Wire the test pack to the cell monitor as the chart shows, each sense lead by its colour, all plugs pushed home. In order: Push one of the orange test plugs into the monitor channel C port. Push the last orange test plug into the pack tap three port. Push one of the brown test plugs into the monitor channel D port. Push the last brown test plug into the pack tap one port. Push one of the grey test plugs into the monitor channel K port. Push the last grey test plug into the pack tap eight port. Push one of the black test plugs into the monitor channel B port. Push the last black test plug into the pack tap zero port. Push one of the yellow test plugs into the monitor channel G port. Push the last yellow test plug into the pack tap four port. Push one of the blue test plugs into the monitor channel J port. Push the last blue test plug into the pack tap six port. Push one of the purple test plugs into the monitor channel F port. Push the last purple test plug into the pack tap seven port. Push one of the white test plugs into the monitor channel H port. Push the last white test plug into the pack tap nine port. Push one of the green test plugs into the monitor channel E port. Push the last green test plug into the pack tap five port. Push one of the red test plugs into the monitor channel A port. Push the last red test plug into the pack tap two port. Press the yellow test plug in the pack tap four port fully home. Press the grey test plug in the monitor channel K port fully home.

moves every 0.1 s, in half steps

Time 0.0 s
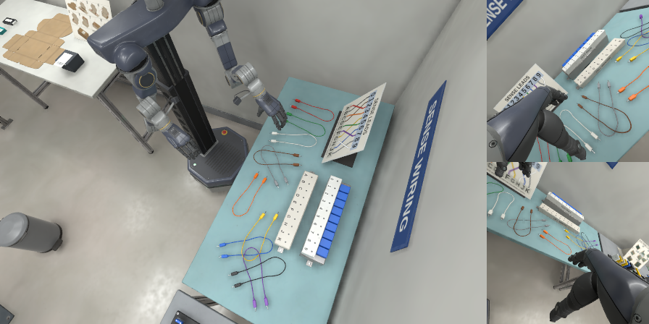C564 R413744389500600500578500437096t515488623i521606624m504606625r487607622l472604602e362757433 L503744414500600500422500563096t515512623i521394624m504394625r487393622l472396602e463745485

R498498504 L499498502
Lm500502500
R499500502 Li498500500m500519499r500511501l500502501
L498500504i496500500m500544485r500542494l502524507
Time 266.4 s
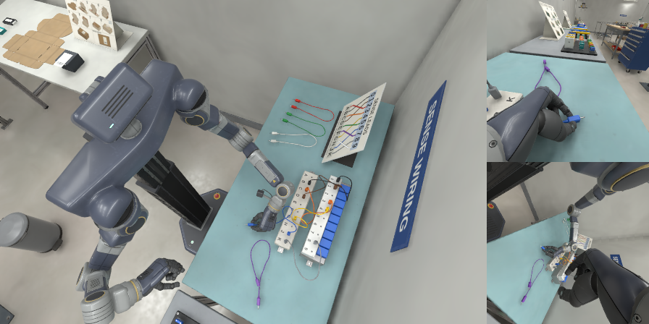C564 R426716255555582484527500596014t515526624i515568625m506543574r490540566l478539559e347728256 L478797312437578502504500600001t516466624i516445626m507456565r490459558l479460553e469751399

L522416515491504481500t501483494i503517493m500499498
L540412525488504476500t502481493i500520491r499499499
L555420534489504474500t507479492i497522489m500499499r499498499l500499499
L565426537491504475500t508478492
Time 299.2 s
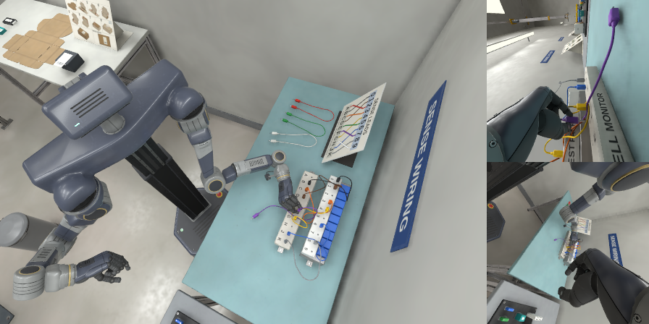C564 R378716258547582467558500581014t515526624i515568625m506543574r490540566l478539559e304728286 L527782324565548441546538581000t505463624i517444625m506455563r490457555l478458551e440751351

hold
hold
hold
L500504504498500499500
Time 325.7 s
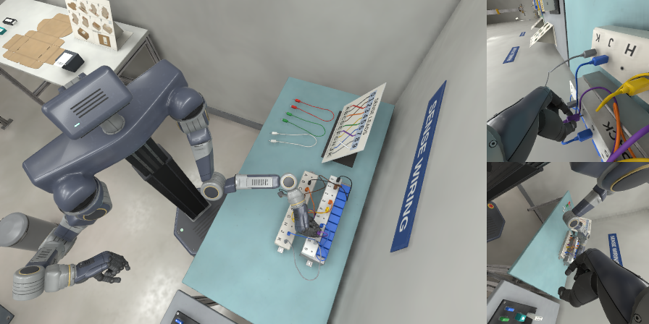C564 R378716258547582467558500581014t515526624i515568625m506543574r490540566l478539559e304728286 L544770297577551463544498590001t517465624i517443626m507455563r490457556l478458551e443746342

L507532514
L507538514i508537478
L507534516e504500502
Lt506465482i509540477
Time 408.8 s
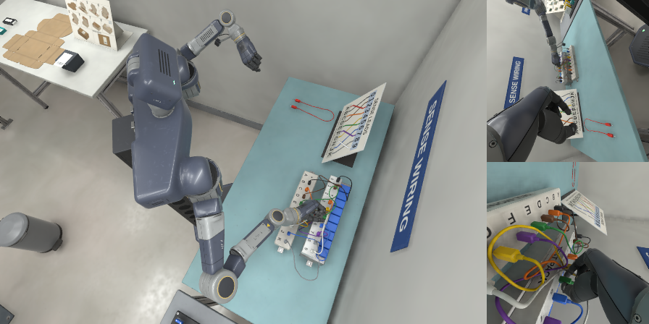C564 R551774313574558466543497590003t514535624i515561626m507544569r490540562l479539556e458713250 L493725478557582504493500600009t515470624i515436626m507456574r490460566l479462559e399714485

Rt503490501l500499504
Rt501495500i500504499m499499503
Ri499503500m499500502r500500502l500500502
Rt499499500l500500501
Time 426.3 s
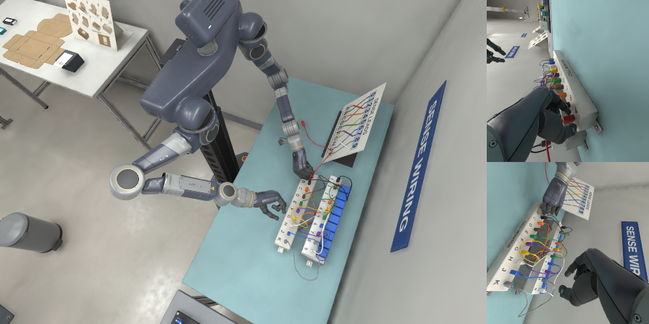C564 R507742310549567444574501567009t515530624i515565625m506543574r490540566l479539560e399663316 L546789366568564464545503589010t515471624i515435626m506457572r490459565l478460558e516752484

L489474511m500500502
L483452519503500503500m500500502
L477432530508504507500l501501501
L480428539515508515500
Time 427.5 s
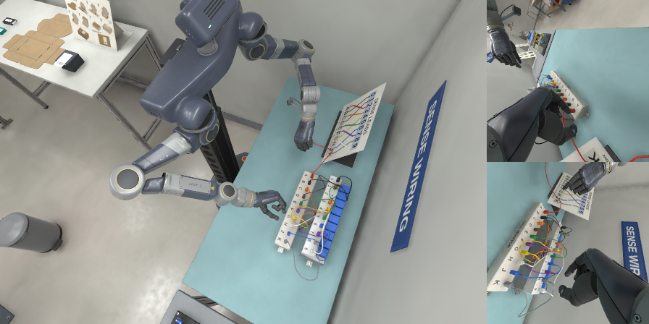C564 R507742310549567444574501567009t515530624i515565625m506543574r490540566l479539560e399663316 L543764391536592482561491579014t515473624i515433626m506457574r490460566l479461560e545725495

L521486560524512527500
L523490561524512527500
L523494561524512525500
L521496558524512525500
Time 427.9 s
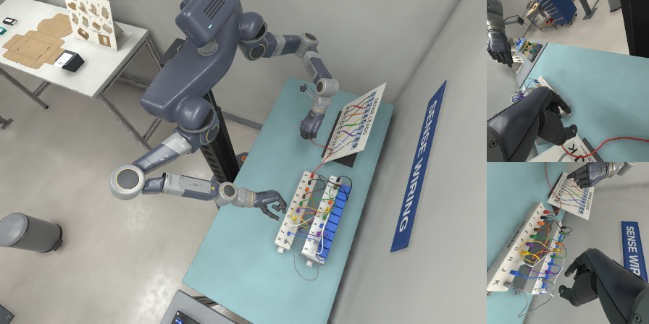C564 R507742310549567444574501567009t515530624i515565625m506543574r490540566l479539560e399663316 L546762405517599497570490571014t515473624i515433626m506457574r490460566l479461560e548719498

L519498553524512525500e520472493
L518502551524512525500
L516506550524512525500
L514508545525512523500
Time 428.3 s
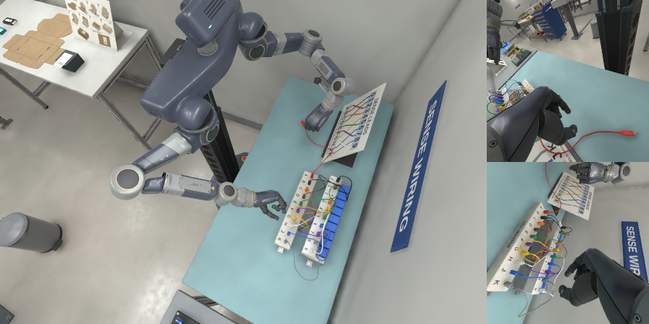C564 R507742310549567444574501567009t515530624i515565625m506543574r490540566l479539560e399663316 L550762417499599514578492562014t515473624i515433626m506457574r490460566l479461560e552714495

L512510539525512523500
L508514533522512524500
L506518528522512524500
L502518520522510520500e517492459
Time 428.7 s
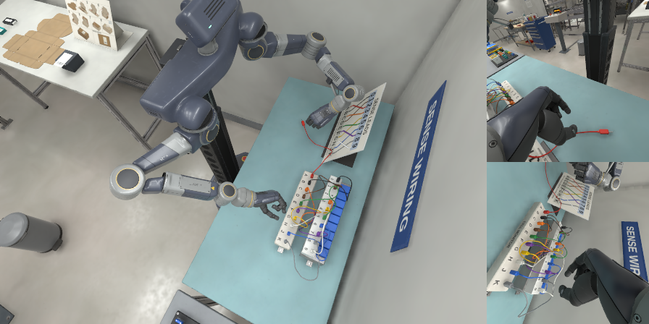C564 R507742310549567444574501567009t515530624i515565625m506543574r490540566l479539560e399663316 L552764426483593532585497553014t515473624i515433626m506457574r490460566l479461560e555713488

L499516513517508516500e516486466
L497510507511506511500e510490476
hold
hold
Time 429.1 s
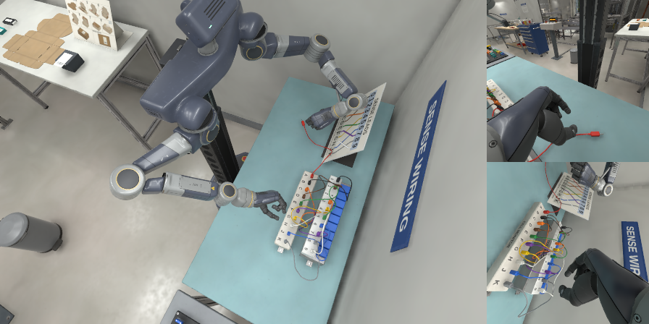C564 R508742310549567444574501567009t515530624i515565625m506543574r490540566l479539560e399663316 L552767429475586544588500548014t515473624i515433626m506457574r490460566l479461560e557711483

L499500502
hold
hold
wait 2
L499502502
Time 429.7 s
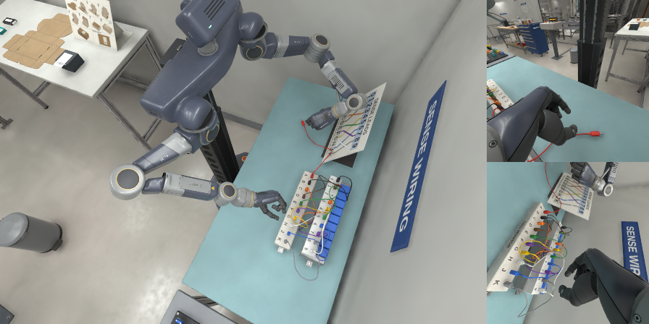C564 R507742310549567444574501567009t515530624i515565625m506543574r490540566l479539560e399663316 L552767428476587544588500548014t515473624i515433626m506457574r490460566l479461560e557711483

hold
hold
hold
L493514517500504500500
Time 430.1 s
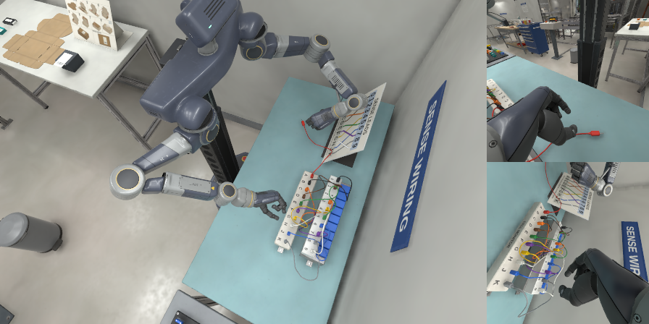C564 R507742310549567444574501567009t515530624i515565625m506543574r490540566l479539560e399663316 L552768429476587544588500548014t515473624i515433626m506457574r490460566l479461560e557712483

L490532530500510500500
L487544538500514500500
L485552541500516500500
L487556542499520497500e492512510
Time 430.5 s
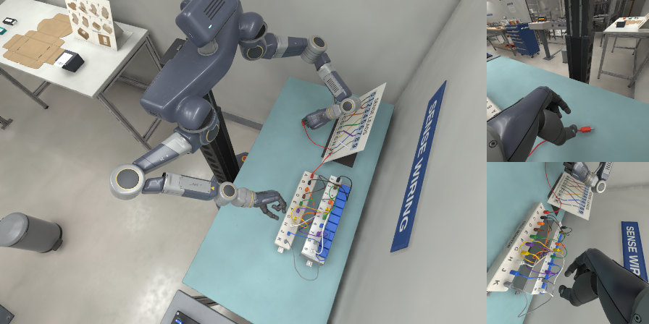C564 R507742310549567444574501567009t515530624i515565625m506543574r490540566l479539560e399663316 L550778437481587546592500538014t515473624i515433626m506457574r490460566l479461560e555715486

L488558540499522497500e495510502
L489556532500524500500
L489556526500524500500
L491560518500518500500
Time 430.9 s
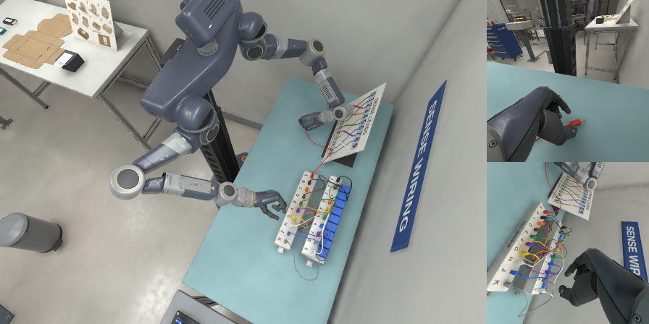C564 R507742310549567444574501567009t515530624i515565625m506543574r490540566l479539560e399663316 L548791444489587549598500522014t515473624i515433626m506457574r490460566l479461560e553719485

L493560512500510500500
L497546507
L498528504
L499512502
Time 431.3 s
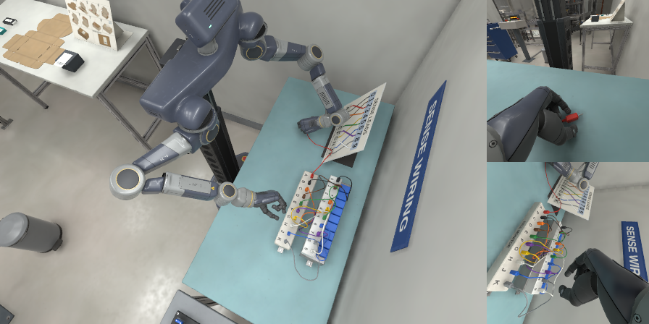C564 R507742310549567444574501567009t515530624i515565625m506543574r490540566l479539560e399663316 L548799445490586549598500519013t515473624i515433626m506457574r490460566l479461560e551723482

Lt500497500i500505500
Lt500496500
Li500506500
Lt499496500i500507499
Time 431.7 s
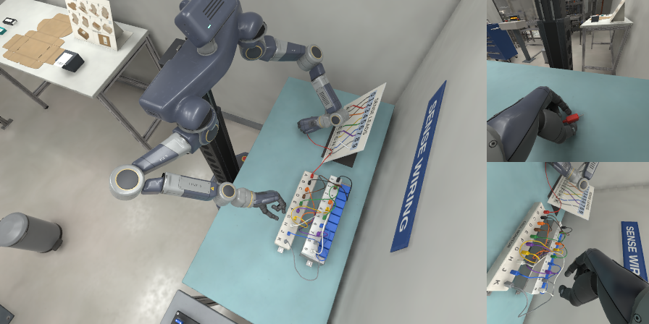C564 R507742310549567444574501567009t515530624i515565625m506543574r490540566l479539560e399664315 L547799444490586549598501519009t516470624i516436626m506457574r490460566l479461560e551723482

Lt499497500i500508499
Lt499497500i500508499
Lt499497500i500505500
Li501504498
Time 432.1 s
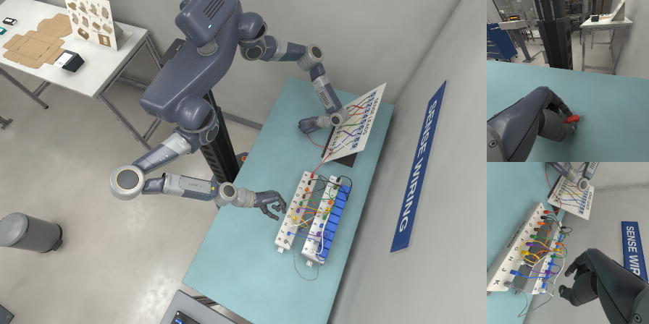C564 R507742310549567444574501567009t515530624i515565625m506543574r490540566l479539560e399663315 L548799444490586549598500519003t516468624i516442626m506457574r490460566l479461560e551723482

Lt500489496i502512495m500500498r500500498l500499498
Lt501481493i504519492m500500497r500500497l501500497
Lt501479492i504520491m500500497r500500497l501500497
Li502520491m500500497r500500497l501500497
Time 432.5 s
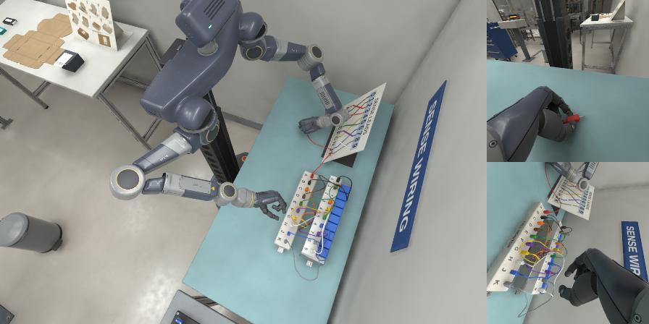C564 R507742310549567444574501567009t515530624i515565625m506543574r490540566l479539560e399663316 L548800444491587549598500519001t517466624i517444625m507457571r490460563l479461557e551723482

Lm500500497r500500497
Lm500500497r500500497l500500498
Li496520491m500500497r500500497l500500498
hold
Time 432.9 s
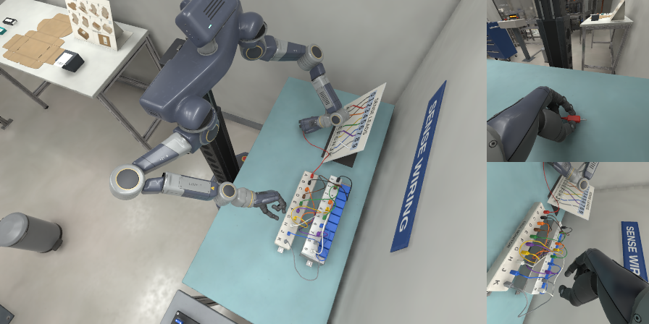C564 R507742310549567444574501567009t515530624i515565625m506543574r490540566l479539560e399663316 L548799445491586549598499519000t515465623i523445625m507457567r490460559l479461554e551723482

L497500501t504481493i496520490m500500497r500499497l500499498
L497480501496498498500e505486513
L501452498494494498500
L507422492487488495500t505485495i502512495m500499498r499499499l500499499
